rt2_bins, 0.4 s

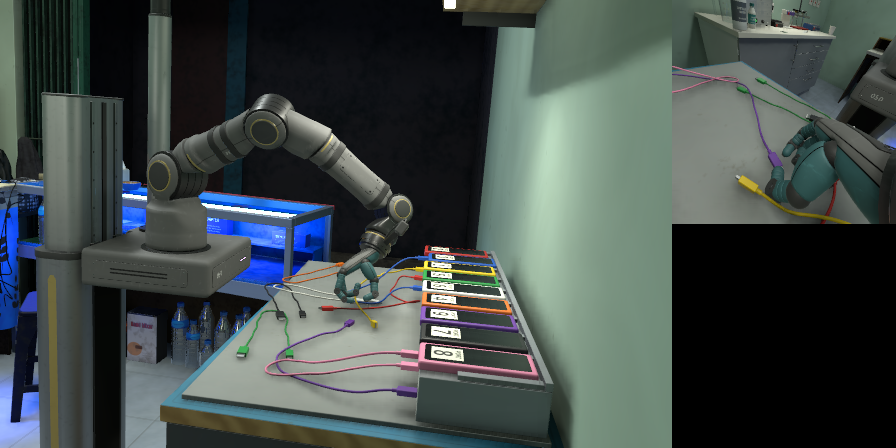R 485 -104 898, 28 -43 -86, -94 -32 -14, 8, tips 14 25 91, 15 54 92, 5 36 62. Base. Camera 618 -1252 1250, -16 97 -17, 98 17 6

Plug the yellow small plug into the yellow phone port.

0 133 113 112 128 130 124 238 128 130 128 128 127 128 128 128 128 128 128 128
